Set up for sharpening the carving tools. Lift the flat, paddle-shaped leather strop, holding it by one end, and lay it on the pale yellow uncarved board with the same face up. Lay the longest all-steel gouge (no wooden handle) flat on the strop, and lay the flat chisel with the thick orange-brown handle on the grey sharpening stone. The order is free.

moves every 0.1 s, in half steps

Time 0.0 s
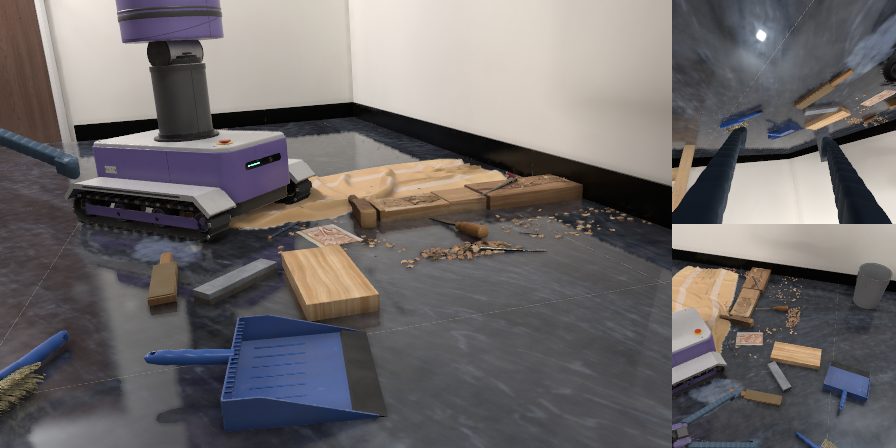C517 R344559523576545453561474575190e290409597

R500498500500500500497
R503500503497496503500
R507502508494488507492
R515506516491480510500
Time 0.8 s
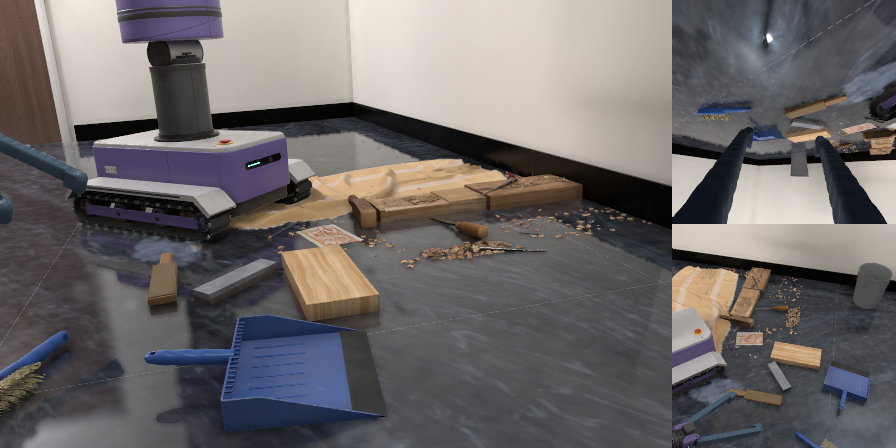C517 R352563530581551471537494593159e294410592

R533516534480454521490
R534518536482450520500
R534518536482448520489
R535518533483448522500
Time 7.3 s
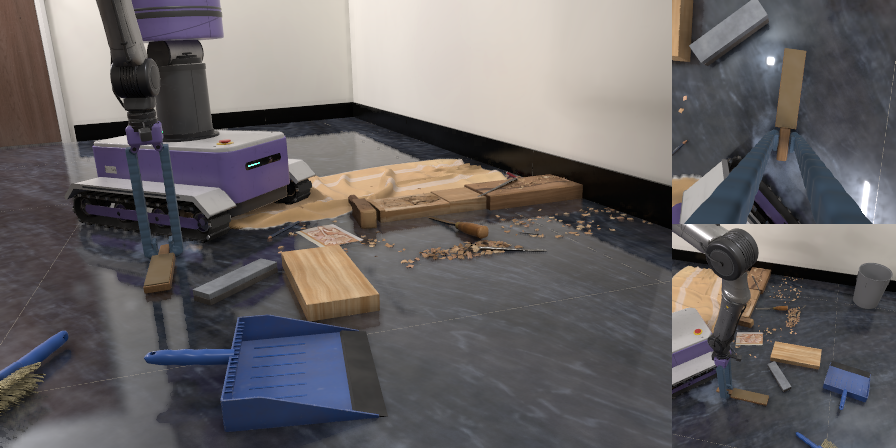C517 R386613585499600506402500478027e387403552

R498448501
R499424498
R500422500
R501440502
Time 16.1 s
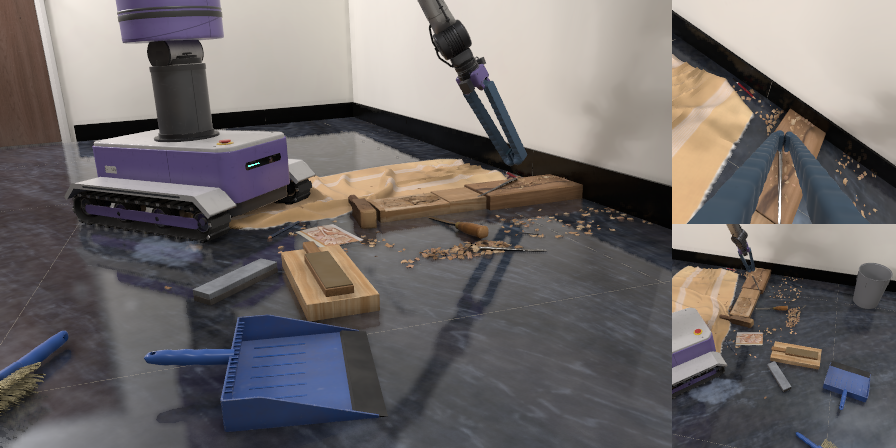C517 R634590691550586512561475425000e519411680

R518522508
R509514501500502494500
hold
hold
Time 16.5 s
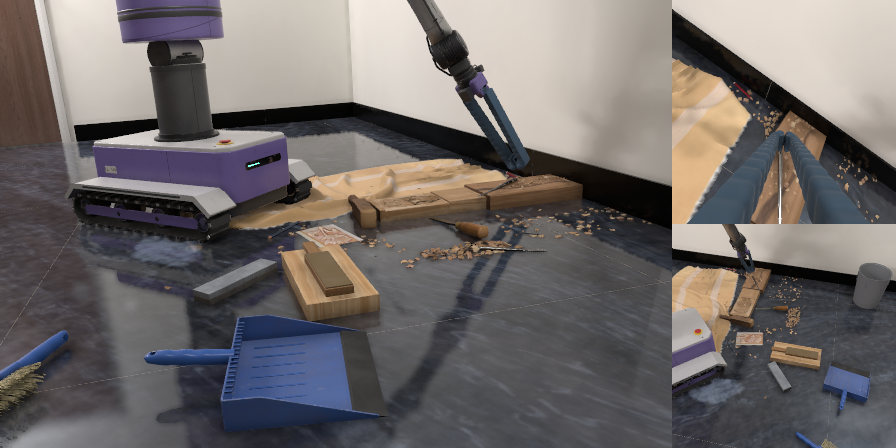C517 R636593692553584512559473424000e516417682

hold
hold
R502500499502504499500
R502504499504508500500
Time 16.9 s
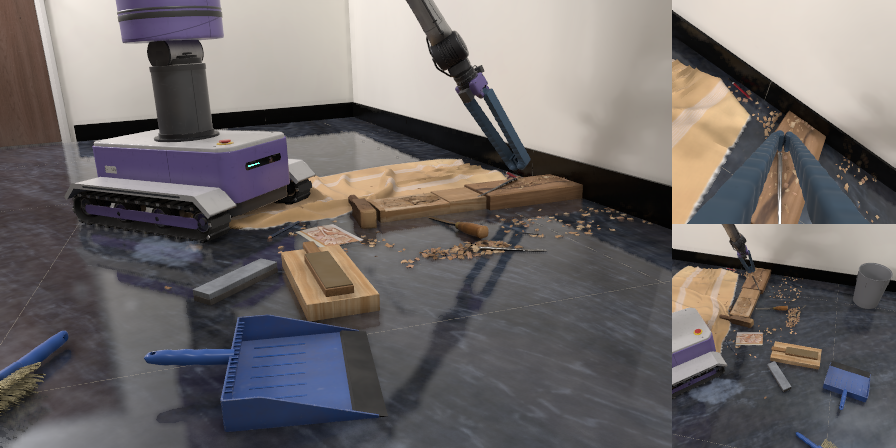C517 R637594692554583512558473423000e516418682

R501508497508514499500
R504510494508518499500
R506514493508518499500
R504516494508516499500
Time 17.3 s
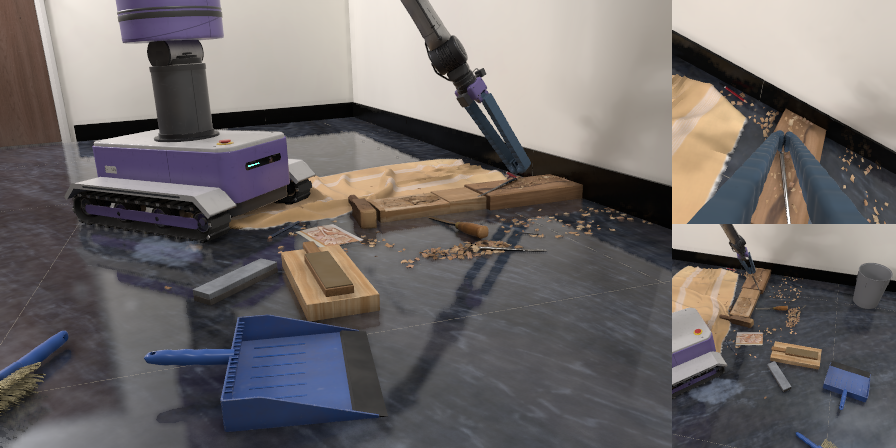C517 R637597691555583510549478416000e514422682

R500516496506510498500
R500512496
R495508493
R494502490500500500500
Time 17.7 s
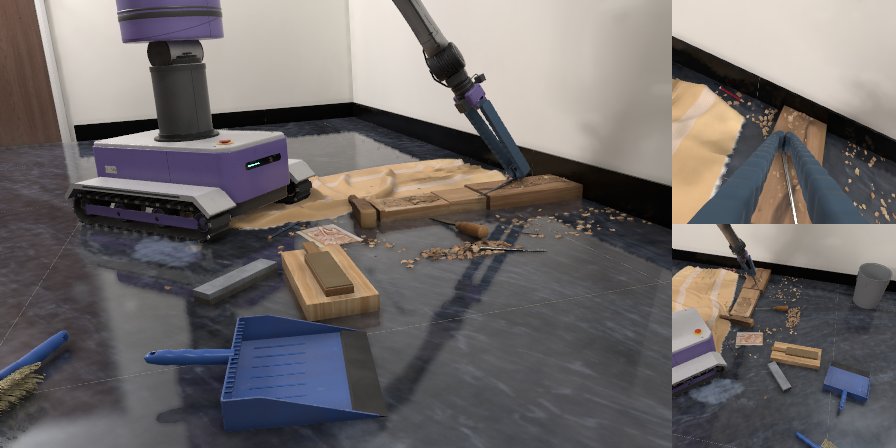C517 R636600690556582510545480413000e511427682

R491496482
R484496476501500502500
R478496472
R474496474501500502500
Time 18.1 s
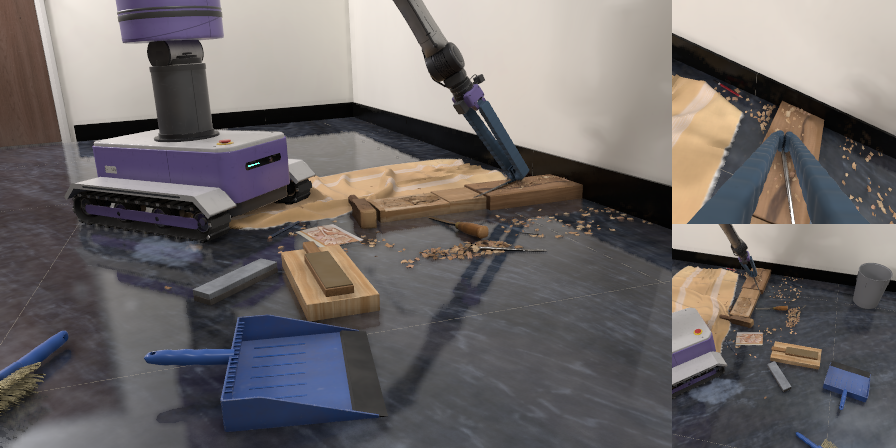C517 R634600685555583510545480413000e512425678

R476496477
R479496480499500503500
R483496485
R488496492
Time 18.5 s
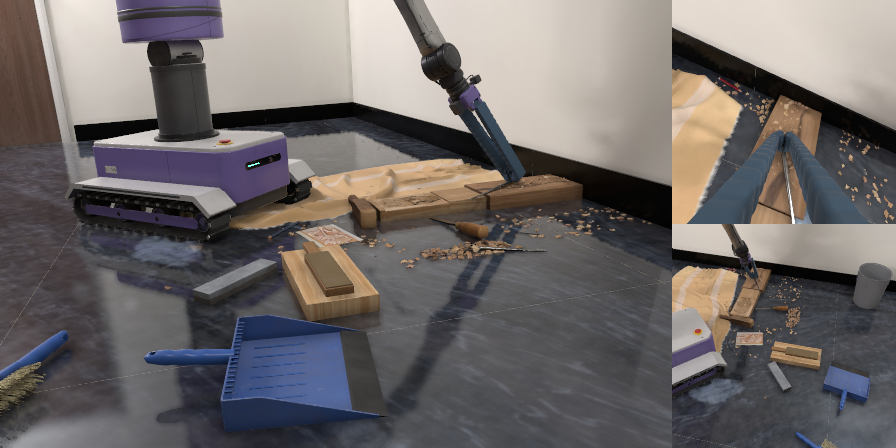C517 R630600681555583510545481413000e514421675

hold
R496496500
hold
hold
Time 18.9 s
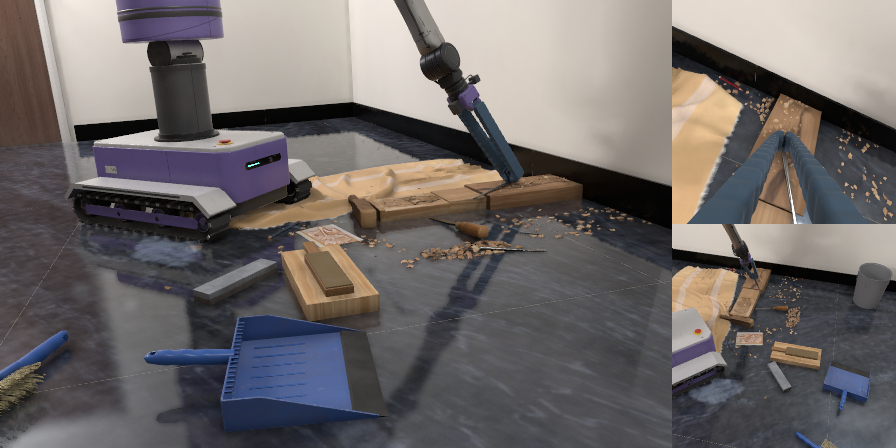C517 R629600680554583510546481413000e514420675

R500496500
hold
R499496496499502503500
R493496492498508505500
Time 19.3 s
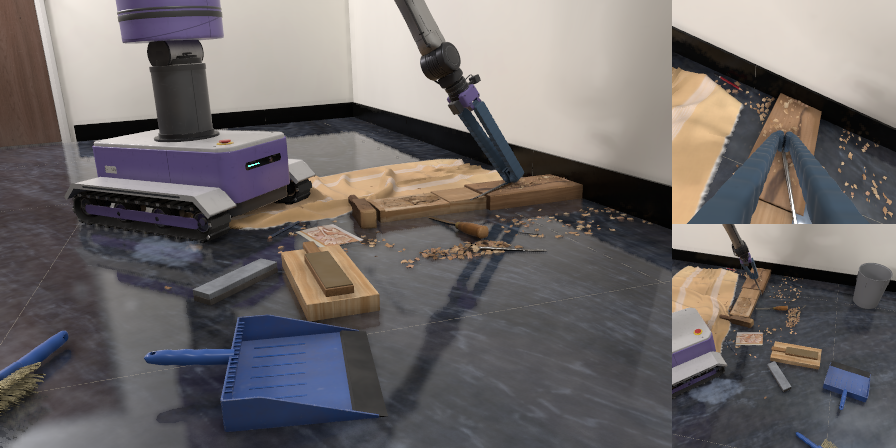C517 R629600680554584510545481413000e514420675

R488496486496514510500
R480496478494520513500
R478496472494524513500
R475496471494524511500
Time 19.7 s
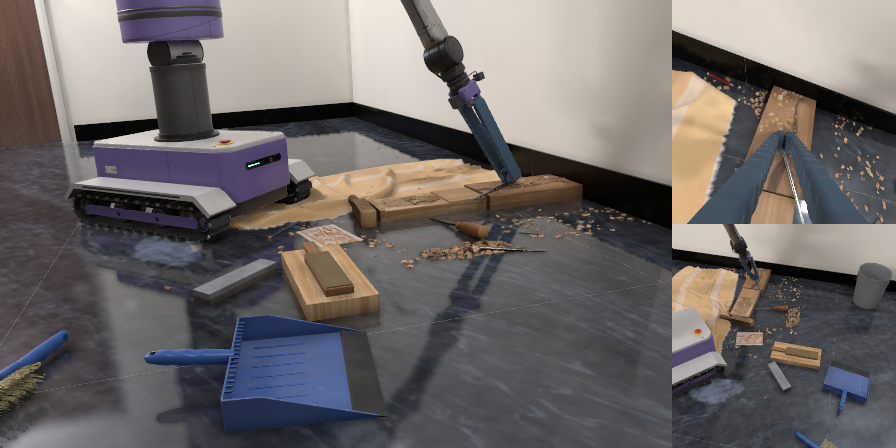C517 R625600676548588500535482408000e516416679

R480496476494520511500
R484496481494516507500
R489496489495512504500
R496496495
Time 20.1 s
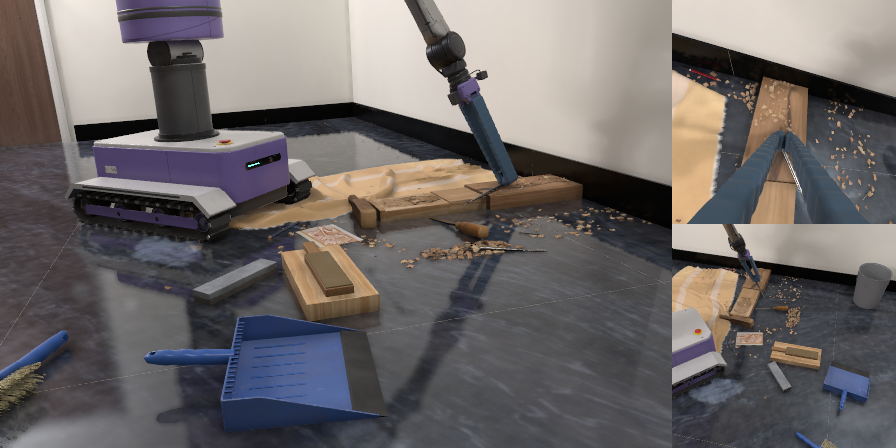C517 R622600671542590492524480405000e517415682

hold
hold
hold
hold
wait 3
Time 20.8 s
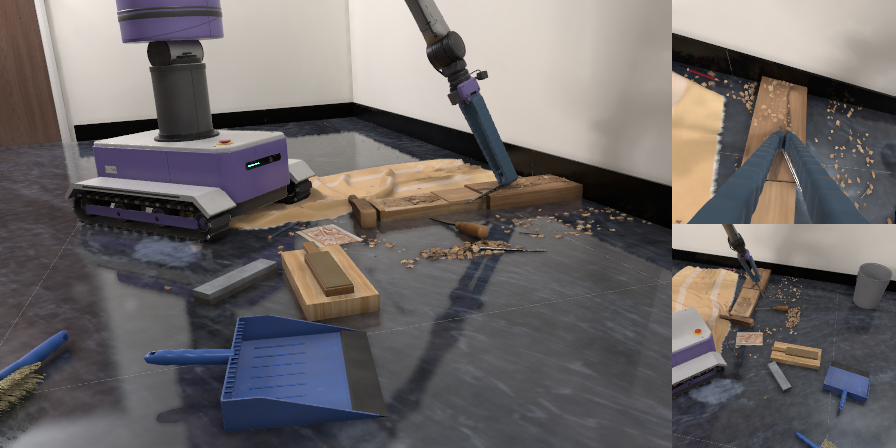C517 R622600671542590491524480405000e517415682

R495494498501500502500
R493494492
R495490493
R497486499
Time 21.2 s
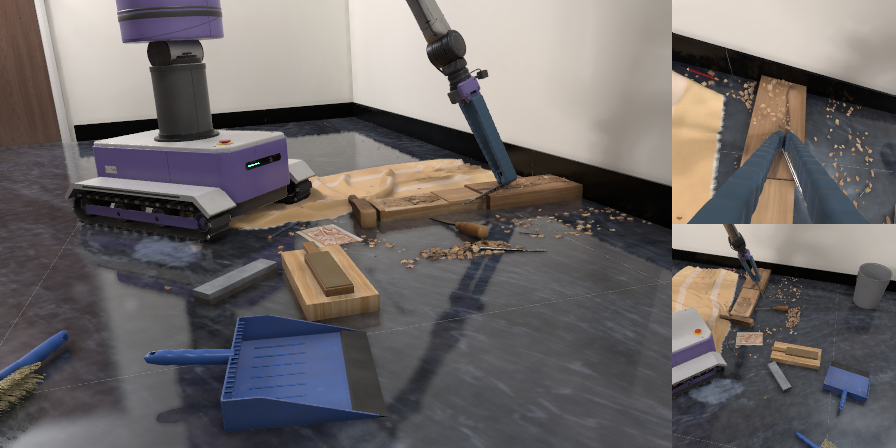C517 R621599670541591491524480405000e518413681

R498478501
R496474500500498500500
R494474496496488501500
R485482491494480502510
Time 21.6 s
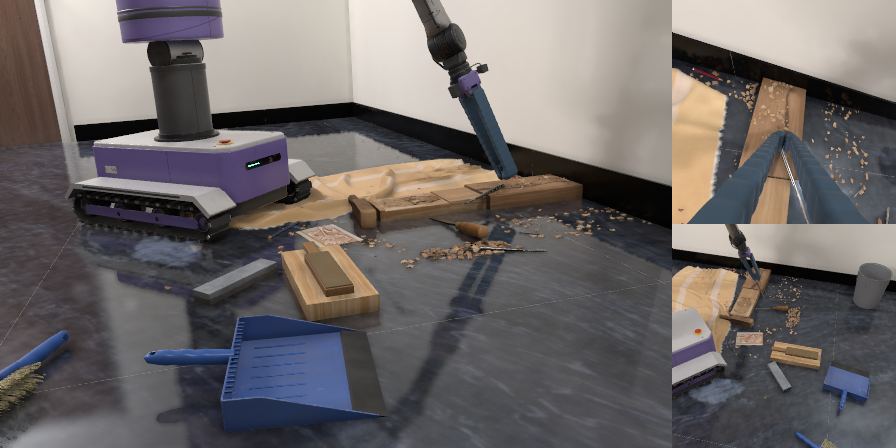C517 R621595670541591492530479407000e520408681

R477490486493480503508
R474494478493482505509
R469496476497492503500
R466498475503504503504
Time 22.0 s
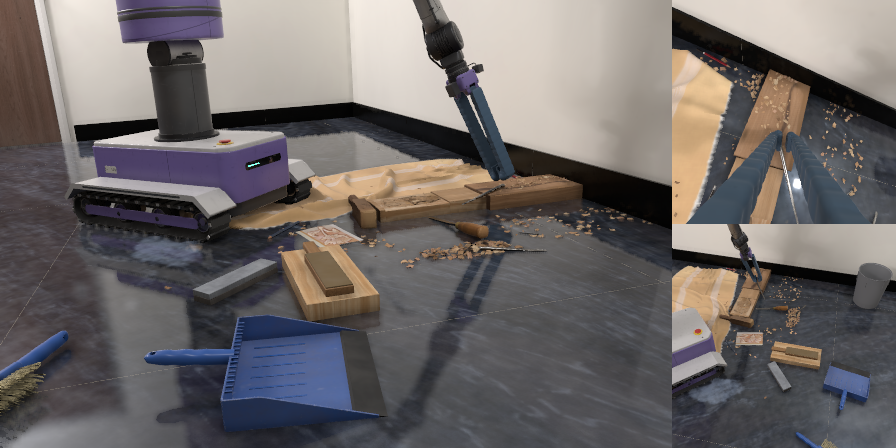C517 R616595665539592494539477411012e521404676

R465498473506510504500
R467498472506510504504
R466498475504500505500
R468496474504488505503
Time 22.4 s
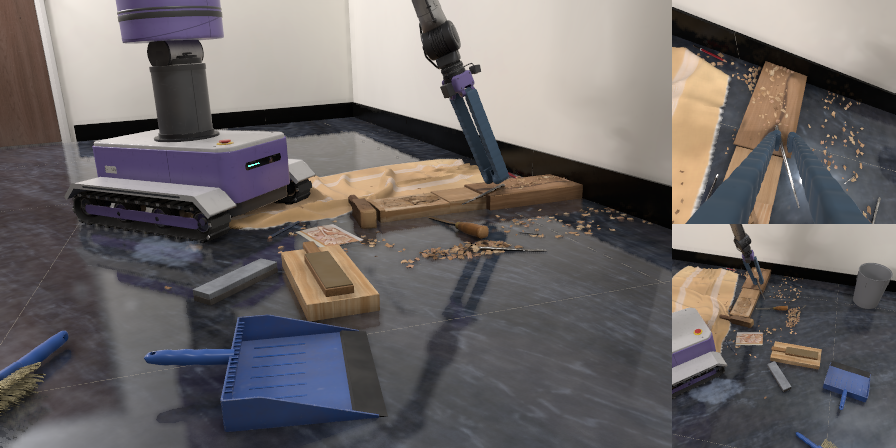C517 R610596659537593496537482409019e521402671

R468496474504478505500
R469498476505472507504
R470498480506474509500
R470498480504476511500
